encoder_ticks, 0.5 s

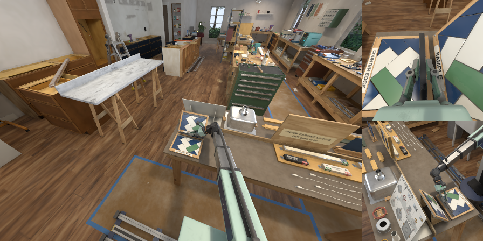R joints -12 77 140 139 55 -71 86, 763 330 879, 3 80 -60, 100 -1 3, 16. Torso joints 688. Base. Camera 35 196 1685, 71 23 -66, 31 -95 0
1913,2928,140,139,2672,1235,3027,16,688,0,0,2048

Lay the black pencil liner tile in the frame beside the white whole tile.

1898,2916,147,146,2675,1242,3036,0,688,0,0,2048
